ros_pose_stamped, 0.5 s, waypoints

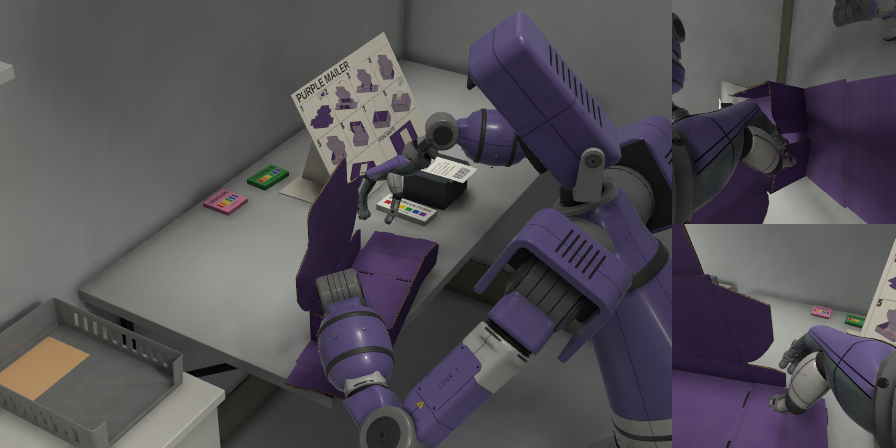R 588 -201 109, -11 50 -86, 99 13 -5, 41, tips 15 19 124, 21 75 125, 4 75 125, -12 75 122. L 496 105 55, 65 -9 -76, 37 90 22, 0, tips 19 -40 124, 21 -53 126, 5 -48 122, -10 -36 113. Base. Camera -322 1396 1273, 45 -71 -54, -85 -53 0
right_pose: {position: {x: 0.5879, y: -0.2006, z: 0.1086}, orientation: {x: -0.642, y: -0.720, z: -0.155, w: 0.216}}
right_gripper: {position: 0.0412}
right_thumb: {thumb_x: 0.0148, thumb_y: 0.0189, thumb_z: 0.1241}
right_index: {index_x: 0.0211, index_y: 0.0752, index_z: 0.1252}
right_middle: {middle_x: 0.0038, middle_y: 0.0749, middle_z: 0.1254}
right_ring: {ring_x: -0.0120, ring_y: 0.0754, ring_z: 0.1216}
left_pose: {position: {x: 0.4961, y: 0.1047, z: 0.0549}, orientation: {x: 0.218, y: 0.912, z: 0.036, w: 0.346}}
left_gripper: {position: 0.0000}
left_thumb: {thumb_x: 0.0193, thumb_y: -0.0401, thumb_z: 0.1243}
left_index: {index_x: 0.0206, index_y: -0.0534, index_z: 0.1261}
left_middle: {middle_x: 0.0050, middle_y: -0.0478, middle_z: 0.1220}
left_ring: {ring_x: -0.0098, ring_y: -0.0360, ring_z: 0.1130}
base: {forward: 0.0000, left: 0.0000, turn_left: 0.000}

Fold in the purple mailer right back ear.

right_pose: {position: {x: 0.6171, y: -0.1770, z: 0.0685}, orientation: {x: -0.594, y: -0.756, z: -0.166, w: 0.219}}
right_gripper: {position: 0.0334}
right_thumb: {thumb_x: 0.0150, thumb_y: 0.0237, thumb_z: 0.1242}
right_index: {index_x: 0.0211, index_y: 0.0706, index_z: 0.1251}
right_middle: {middle_x: 0.0038, middle_y: 0.0700, middle_z: 0.1254}
right_ring: {ring_x: -0.0128, ring_y: 0.0710, ring_z: 0.1216}
left_pose: {position: {x: 0.4939, y: 0.1059, z: 0.0454}, orientation: {x: 0.220, y: 0.917, z: 0.034, w: 0.330}}
left_thumb: {thumb_x: 0.0194, thumb_y: -0.0739, thumb_z: 0.1061}
left_index: {index_x: 0.0194, index_y: -0.0307, index_z: 0.1145}
left_middle: {middle_x: 0.0050, middle_y: -0.0448, middle_z: 0.1204}
left_ring: {ring_x: -0.0126, ring_y: -0.0488, ring_z: 0.1218}
base: {forward: -0.0001, left: 0.0000, turn_left: 0.000}
